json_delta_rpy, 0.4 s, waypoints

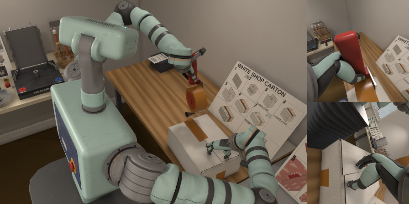R 458 -105 127, 19 17 -97, -59 80 2, 49, tips 12 10 104, 18 72 105, 3 72 105. L 480 126 348, 52 -26 -82, -8 -96 26, 16, tips 10 -25 104, 18 -52 106, 3 -54 105. Base. Camera -122 -609 997, 38 67 -64, 87 -49 0

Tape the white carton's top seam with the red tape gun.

{"right": {"position": {"x": 1.3, "y": -0.4, "z": -3.3}, "rotation": {"roll": 0.2, "pitch": 0.2, "yaw": 0.0}, "grip": 0.65, "thumb": {"thumb_x": 1.4, "thumb_y": -3.8, "thumb_z": 0.3}, "index": {"index_x": 0.4, "index_y": 0.1, "index_z": 0.1}, "middle": {"middle_x": 0.0, "middle_y": 0.2, "middle_z": 0.0}}, "left": {"position": {"x": -1.5, "y": -25.5, "z": -14.7}, "rotation": {"roll": 0.2, "pitch": 0.0, "yaw": 0.0}, "grip": 0.00, "thumb": {"thumb_x": 11.6, "thumb_y": -37.5, "thumb_z": -20.7}, "index": {"index_x": -1.7, "index_y": 24.5, "index_z": -12.2}, "middle": {"middle_x": 0.5, "middle_y": 14.4, "middle_z": -6.2}}}
